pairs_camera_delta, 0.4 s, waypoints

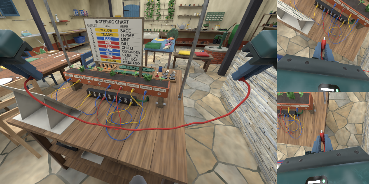R 288 -46 302, 0 43 91, 100 -1 0, 13. L -293 -47 302, -1 42 91, 100 0 1, 13. Base. Head 0 35. Camera 579, 0 -82 -58

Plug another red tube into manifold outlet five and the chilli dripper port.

R: position x=-1 y=+0 z=+0 rotation rx=+0.0 ry=+0.0 rz=+0.0 grip=-13 | L: position x=-1 y=+0 z=+0 grip=-13 | base forward=+21 left=+71 turn_left=-2.2
